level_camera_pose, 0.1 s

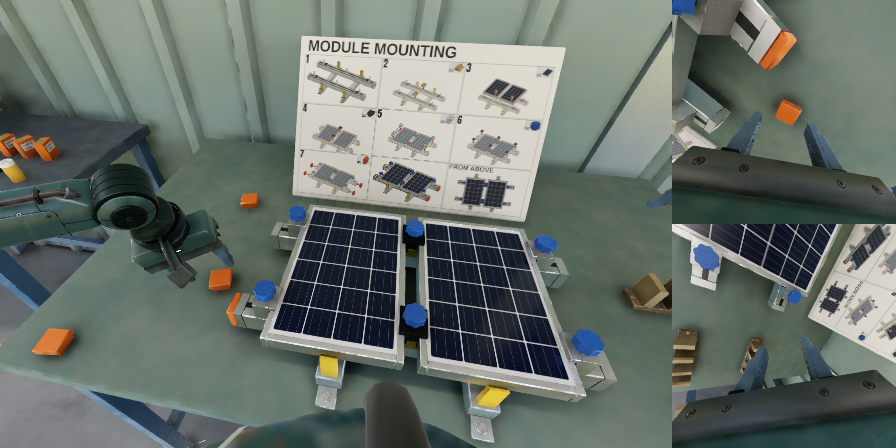R 406 244 270, 8 86 50, -46 -41 79, 46. L -222 423 345, 12 95 28, -93 21 -31, 60. Base. Head 8 43. Camera 509, 0 68 73, 100 0 0
R602561318508586550454459579046 L444606336512595528407521469060 B500500500 E500500

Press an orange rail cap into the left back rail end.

L444607339497593535402503482060
